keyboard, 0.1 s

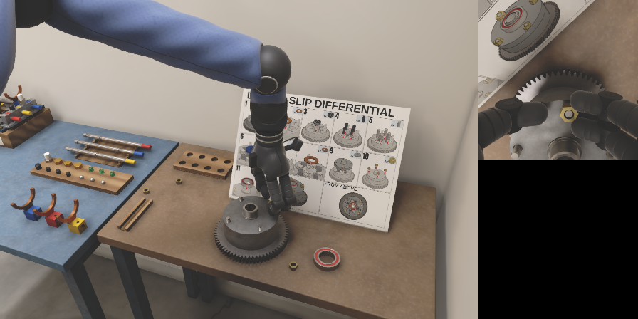R 40 645 742, 0 100 1, 40 0 -92, 22, tips 0 -22 159, 15 21 160, -15 25 161. Base. Camera 1524, -3 57 82, 100 6 0

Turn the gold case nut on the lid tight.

> a1 s8 x4
